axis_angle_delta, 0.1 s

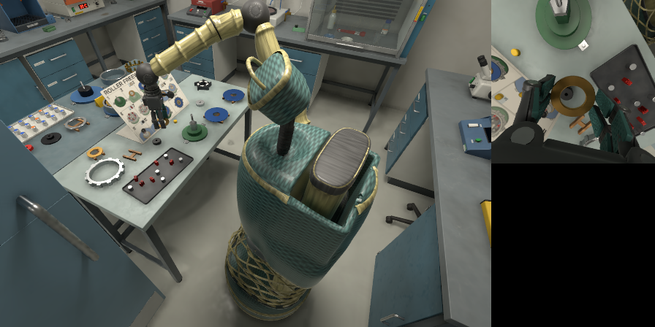R 678 20 147, 1 1 -100, -66 75 0, 69. Base. Camera -162 536 837, 38 -56 -74, -82 -57 2

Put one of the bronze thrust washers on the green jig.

position: -2.0 -5.1 1.1; rotation: 0.00 0.04 1.00 6.0; gripper: 5.9
base: 0.0 0.0 0.0
